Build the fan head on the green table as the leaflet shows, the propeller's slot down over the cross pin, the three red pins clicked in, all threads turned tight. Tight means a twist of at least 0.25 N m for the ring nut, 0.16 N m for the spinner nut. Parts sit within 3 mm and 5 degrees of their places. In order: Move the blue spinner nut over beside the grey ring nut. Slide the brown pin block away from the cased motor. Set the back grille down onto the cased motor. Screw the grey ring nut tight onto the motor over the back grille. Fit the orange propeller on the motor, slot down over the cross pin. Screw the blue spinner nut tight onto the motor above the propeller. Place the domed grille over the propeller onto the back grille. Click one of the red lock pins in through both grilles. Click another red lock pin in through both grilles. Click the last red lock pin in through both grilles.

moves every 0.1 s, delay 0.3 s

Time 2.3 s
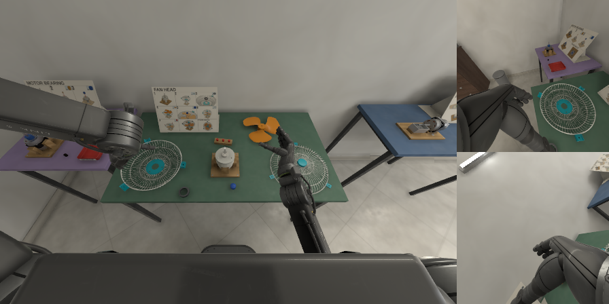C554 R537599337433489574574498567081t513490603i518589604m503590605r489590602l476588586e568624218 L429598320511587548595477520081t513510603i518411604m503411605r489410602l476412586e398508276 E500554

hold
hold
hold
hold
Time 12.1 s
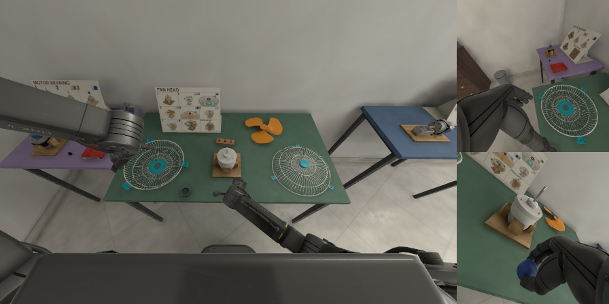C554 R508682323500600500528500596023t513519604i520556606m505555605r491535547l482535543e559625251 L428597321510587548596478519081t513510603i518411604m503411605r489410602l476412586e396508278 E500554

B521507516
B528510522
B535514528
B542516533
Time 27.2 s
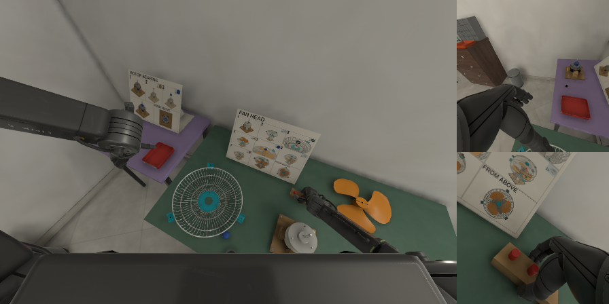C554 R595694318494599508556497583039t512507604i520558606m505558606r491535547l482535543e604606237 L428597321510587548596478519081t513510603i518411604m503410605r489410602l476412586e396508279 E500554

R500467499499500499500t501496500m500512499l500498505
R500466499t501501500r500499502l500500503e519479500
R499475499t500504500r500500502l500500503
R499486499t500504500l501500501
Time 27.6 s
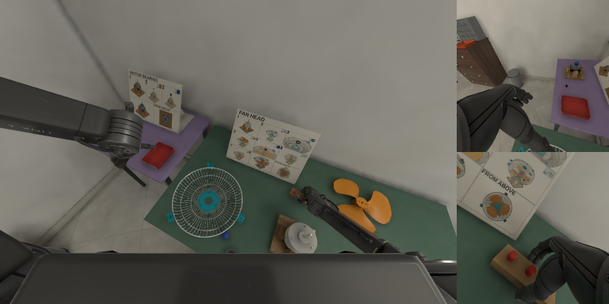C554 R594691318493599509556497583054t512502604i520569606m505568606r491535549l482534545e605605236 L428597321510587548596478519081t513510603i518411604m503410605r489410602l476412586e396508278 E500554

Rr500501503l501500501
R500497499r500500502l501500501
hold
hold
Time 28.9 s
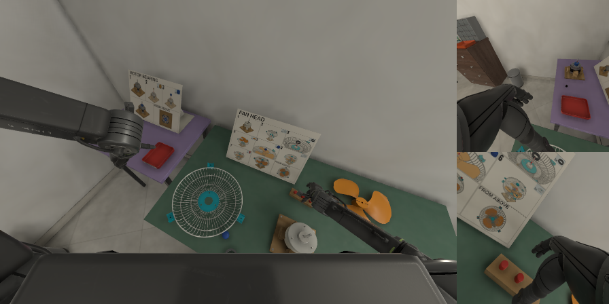C554 R595682318495600508556497583080t513493604i518586605m504585606r490550597l481539582e610599236 L428597321510587548596478519081t513510603i518411604m503410605r489410602l476412586e396508278 E500554

R498499500500498500500t500502501i500493502m500498500r500501499l501493502 L500501498499499499500t500498501i500502501m500503500r500503500l500502501
R488495500499490499500t500508501i500487501m500492499r500493499l501491503 L501505493495496492500t500492501i500508501m500508500r500508500l500506503e499496495
R476490500498480497500t500513501i500484501m500488500r500489500l500495502 L503511487490492484500t500489501i500512501m500512500r500512500l500508504e492500490
R464487500497470496500i500489500m500488500r500489500l500499500 L506514484486488477500t500488500i500512500m500512500r500512500
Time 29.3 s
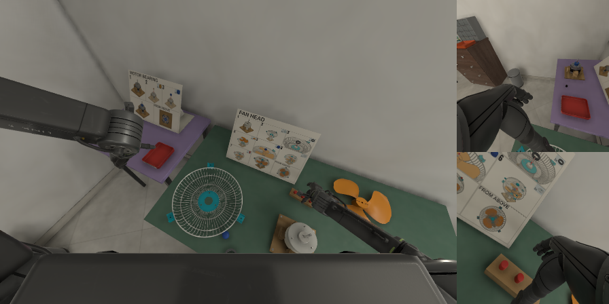C554 R595682318495600508556497583081t513490603i518589604m503590606r490587603l477583588e610599236 L428597321510587548596478520081t513510603i518411604m503411605r489410602l476412586e396508278 E500554

R458485501497464496500i500496500m500489500r500495500 L510515483485486471500t500493500i500504500m500503500r500506500l500505502
R454486501498461497500t500504499i500498500m500495500r500496500 L514513486486485468500t500488500i500505500m500503500r500506500l500506502
R453487501498460497500t500503498m500496500l499502499 L517510490488485466500t500497500i500502500m500502500r500502500l500506502
R452489501498460498500t500501500i500496500m500497500 L519505496491485465500t500498500i500504500m500505500r500504500
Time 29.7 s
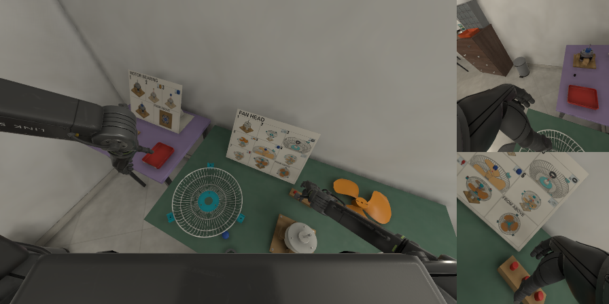C554 R587679318497600504536497593060t513502606i518573605m503577605r490575602l478572592e612597237 L429601317521589540588465531062t513498604i518424605m503423605r490423602l476420590e393509276 E500554

R452490501499459498500t501515500i500490500m500494500 L521500502493484464500t500496500m500501500
R452492502499459499500t500504500i500498500m500499500 L520495508496484464500t501482498i500509500m500504500
R452493502499459500500t500500499i500503500m500501500l500501499 L518491513499483464500t500501500i500501500m500502500
R452494502499459500500 L515487519502481464500
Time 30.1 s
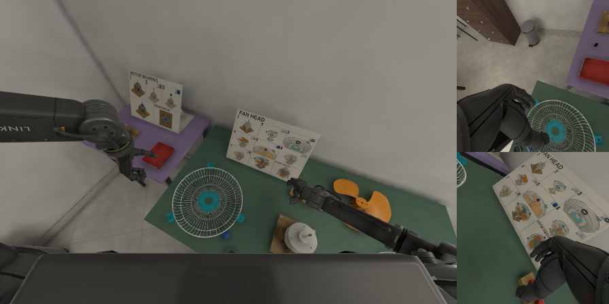C554 R572676319499600501493499600053t513505605i518570605m503571605r490573602l478571593e614594243 L436604315547581534564442551054t513493604i518427605m503426605r490427602l476426592e384518269 E500554

R452495502500459501500t500496500 L511484523504480465500
R451497501500459502500l500501499 L506482528506478466500
R452498501500460503500l499505499 L500480531508477468500t500501500
R455499502500462504500e483482557 L493479535509475470500
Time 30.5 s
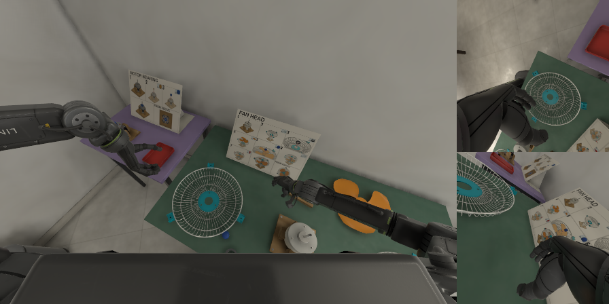C554 R557674319501600500450501587050t513508604i518571605m503571605r490573602l478569593e614592252 L443601320568559544526425561049t513491605i518430606m503428605r490428602l476426592e376529262 E500554

R460499502500465505500 L486479537510474471500
R465500503501468505500l499502499 L478481538510472473500
R468500503501471505500l499501499 L471483538510471475500
R469501503501472506500 L463487537509469476500
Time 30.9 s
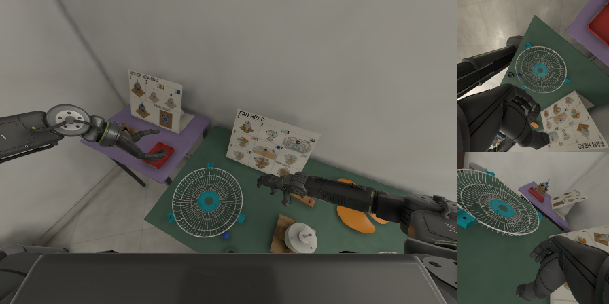C554 R541674320498600499418498557052t513507605i518571605m503571605r490573602l478573592e610589267 L443594331569531565483419556052t513493605i518429605m503428605r490428602l476426592e372540255 E500554

R468501502501473509500l500501500 L457490535508467478500
R465502501502470512500 L450496532506465480500
R462503501502468516500 L444502529504465481500
R463504501503469518500l500502499 L440509524502464483500
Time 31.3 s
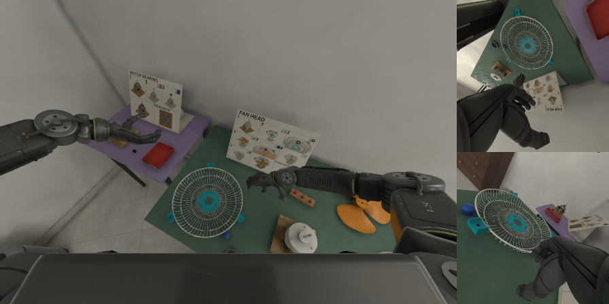C554 R531674321493600498404494528052t513507605i518571605m503571605r490573602l477572593e604586280 L433588344550506586446425537052t513493605i518429605m503428605r490428602l476426592e370547249 E500554

R468504500503473518500 L439516519499465485500
R478503499503482514500 L443522512497468488500
R489501499502490508500l500501500 L449524506495471490500
R496500499l499501500 L453528501494473491500
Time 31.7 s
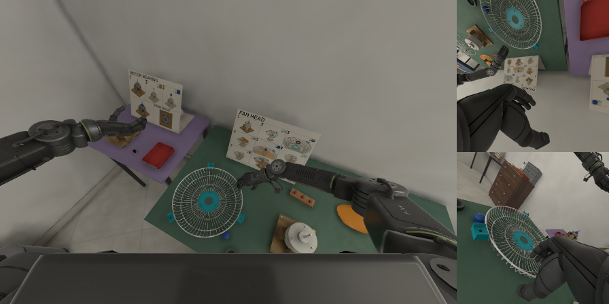C554 R519676322478597495403478495052t513507605i518571605m503571605r490573602l477573592e594596281 L415588354514495599422438508052t513493605i518429605m503428605r490428602l476426592e369552245 E500554

L454534497491473490500
Rl499502499 L455540494489473489500e502515497
L458547489486474489500e502520495
L463553484484475489500e503521497
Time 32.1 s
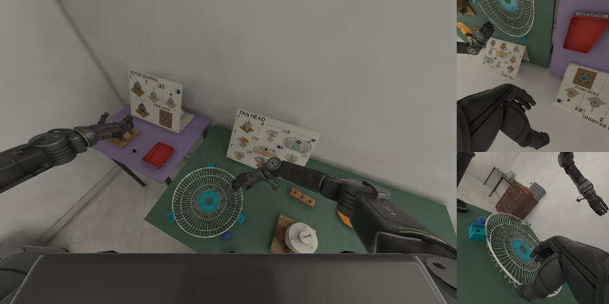C554 R515675322470595494407469482052t513507605i518571605m503571605r490573602l477572593e587601282 L397596357482501598416448485052t513493605i518429605m503428605r490428602l476426592e370554243 E500554

Rl500501499 L470557479482478488500
Rl500501499 L477558475480480488500
L484559472479481487500
Rl500501499 L490560470479483486500
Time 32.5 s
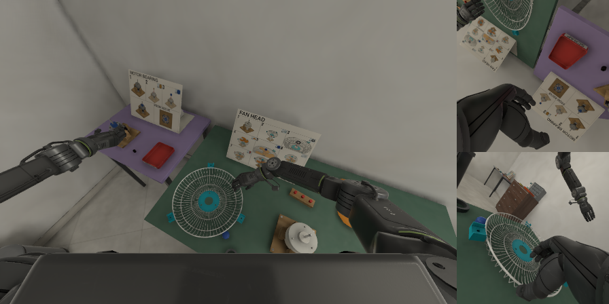C554 R515676322470595494407469482052t513507605i518571605m503571605r490573602l477571593e587601282 L382613354456519588417454469052t513493605i518429605m503428605r490428602l476426592e370561242 E500554

L498560468478486485500
Rl499505499 L506559466478489484500
L514556465477491483500
L522554464478493482500
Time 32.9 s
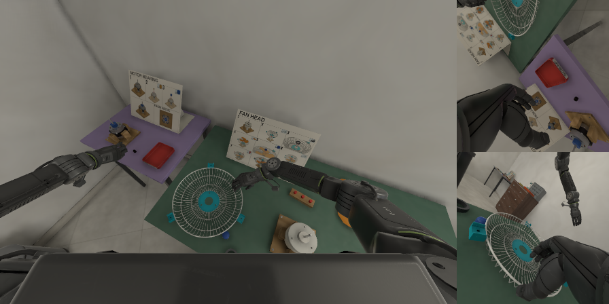C554 R515676322470595494407469482052t513507605i518571605m503571605r490573602l478569593e586601282 L376633345445544571417459461052t513493605i518429605m503428605r490428602l476426592e371565243 E500554

L528551464478495481500e505520505
L535548465478497480500
L540543466479500479500
L546539467480501477500
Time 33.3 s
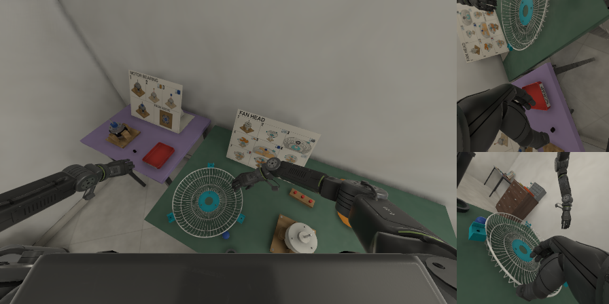C554 R515676322470595494407469482052t513507605i518571605m503571605r490573602l477574592e586601282 L380653334449569551414465463052t513493605i518429605m503428605r490428602l476426592e372569245 E500554

L551534467482503475500
L555529469483504474500
L558524470485505473500
L561518472486506472500
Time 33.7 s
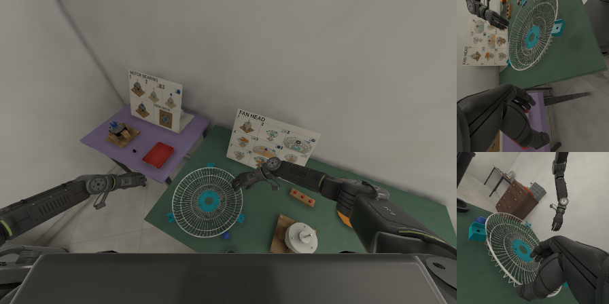C554 R515676322470595494407469482052t513507605i518571605m503571605r490573602l477574592e587601282 L393667323467589532408477469052t513493605i518429605m503428605r490428602l476426592e374575246 E500554

L563511474488506470500
L557506479490506472500
L539502486
L521500493497502490500
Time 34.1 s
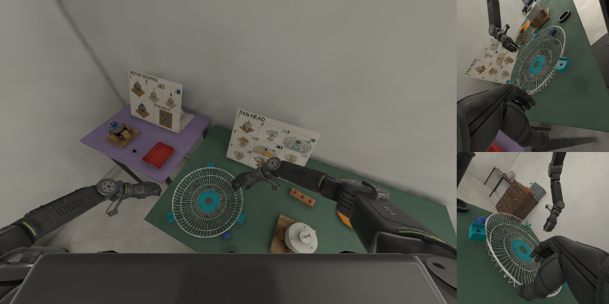C554 R515676322470595494407469482052t513507605i518571605m503571605r490573602l477574592e587601282 L412675313496598517403501476052t513493605i518429605m503428605r490428602l476426592e378585245 E500554

L508499497499501496500
hold
hold
hold
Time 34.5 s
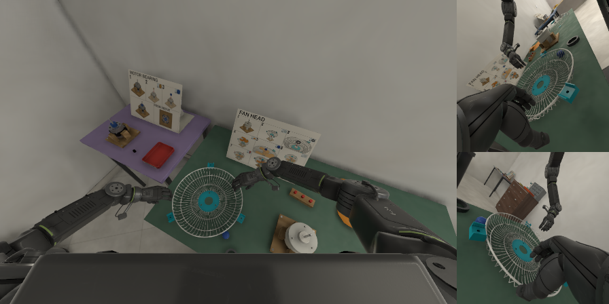C554 R515676322470595494407469482052t513507605i518571605m503571605r490573602l477574592e587601282 L424676308517598510404519480052t513493605i518429605m503428605r490428602l476426592e382592245 E500554

L515499495498502493500
L528499491497503487500
L527499491497503487500
L518499494
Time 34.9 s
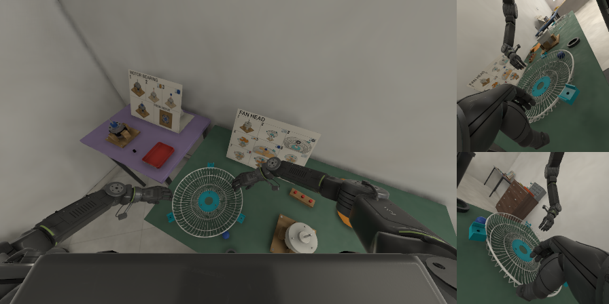C554 R515676322470595494407469482052t513507605i518571605m503571605r490573602l477574592e587601282 L425676308518598509404520480052t513493605i518429605m503428605r490428602l476426592e382593245 E500554

hold
hold
hold
hold
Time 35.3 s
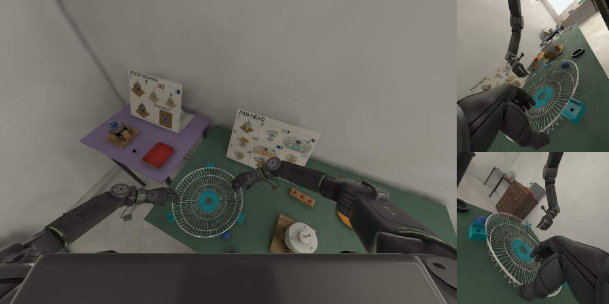C554 R515676322470595494407469482052t513507605i518571605m503571605r490573602l477574592e587601282 L432676306530595506406531482052t513493605i518429605m503428605r490428602l476426592e385597244 E500554

hold
hold
L501499498
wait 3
R501508499t500502500i500497500m500497500r500498500l500499500 L500507499t500497500i500502500m500503500r500503500l500502500
R501516499t500505500i500495500m500495500r500495500l500497500 L500515500t500495500i500504500m500505500r500505500l500505500
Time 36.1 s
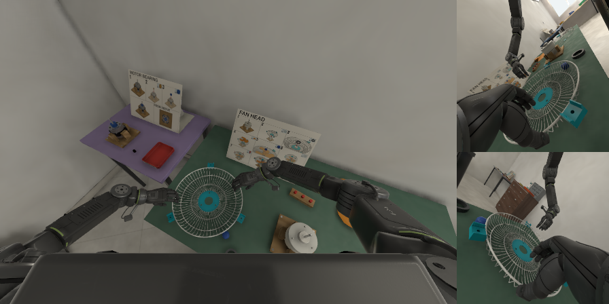C554 R515676322470595494407469482052t513507605i518571605m503571605r490573602l477574592e587601282 L433676306531595506407531482052t513493605i518429605m503428605r490428602l476426592e385597244 E500554

R500522499m500495500 L501522500i500505500m500505500r500505500
R501524499t500504500i500495500m500495500r500495500l500497499 L501524500t500495500i500505500m500505500r500505500l500504500
R500525498t500504500i500495500m500495500r500495500l500497500e478510501 L501525500t500496500i500505500m500505500r500505500l500504500
R501524499t500504500i500495500m500495500r500495500l500496500e478509501 L501523500t500496500i500505500m500505500r500505500l500504500
